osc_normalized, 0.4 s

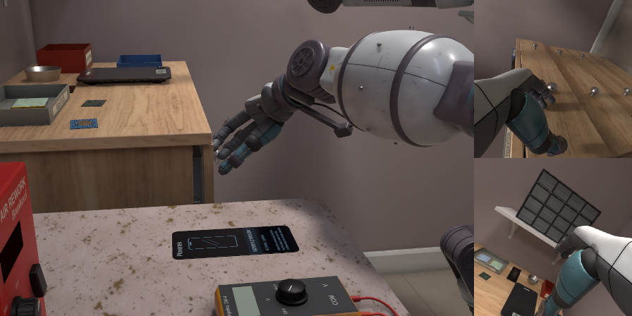R 671 -318 1266, 48 0 -88, 88 0 48, 119, tips 21 -14 152, 30 130 154, 6 130 155. L 755 26 775, 70 -2 -71, 3 100 0, 73, tips 21 -11 153, 30 -104 155, 5 -104 155. Camera 868 930 1083, -14 -94 -32, -99 15 0

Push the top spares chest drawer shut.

[0.000, 0.000, 0.000, 0.000, 0.000, 0.000, -1.00, 0.000, 0.000, 0.000, 0.000, 0.000, 0.000, 0.000, 0.000, 0.000, 0.068, 0.001, 0.002, 0.000, 0.000, 0.000, -0.23, 0.000, 0.000, 0.000, 0.000, 0.000, 0.000, 0.000, 0.000, 0.000]
